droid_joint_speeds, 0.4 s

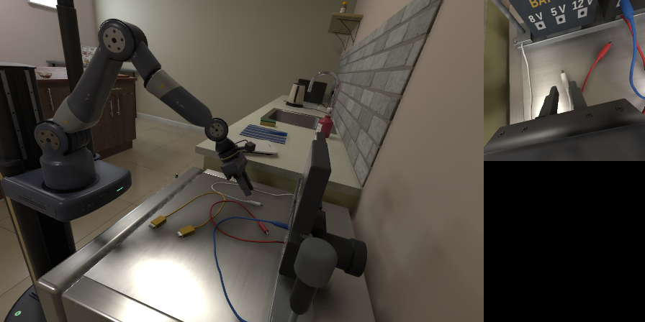R joints -17 40 81 -15 24 22, 654 158 1010, 58 7 -81, 12 -99 0, 26. Torso joints 541. Base. Camera 795 -465 1386, -25 88 -40, 93 33 15

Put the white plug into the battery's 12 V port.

[0.03, 0.20, -0.14, 0.09, -0.07, -0.12, 0.77, 0.000, 0.000, 0.000, 0.000]
